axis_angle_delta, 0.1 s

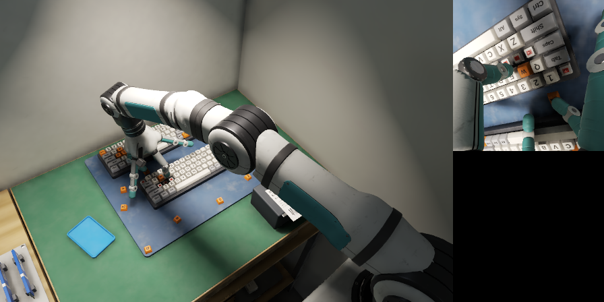R 723 83 44, -24 -18 -95, 96 10 -26, 72, tips 0 -45 146, 112 -37 130, 25 35 146, -26 36 146, -113 -37 129. Base. Camera 107 382 895, 48 -45 -75, -63 -77 5

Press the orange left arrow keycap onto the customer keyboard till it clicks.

position: 0.0 -0.9 -0.1; rotation: -0.70 0.67 -0.24 0.2; gripper: 7.5; thumb: 0.0 0.0 0.0; index: 0.2 -0.1 -0.2; middle: 0.2 0.3 0.1; ring: 0.0 0.0 0.0; little: 0.0 0.0 0.0
base: 0.0 0.0 0.0
